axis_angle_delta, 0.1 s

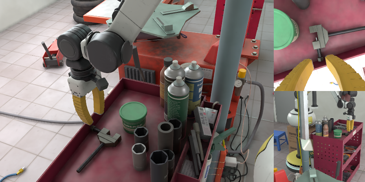R 556 307 740, 0 0 -100, -41 91 0, 31. Camera -25 482 1295, 68 -39 -62, -54 -84 -6

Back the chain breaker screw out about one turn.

position: -0.3 -0.3 -3.5; rotation: -0.31 0.95 0.07 0.1; gripper: 3.1
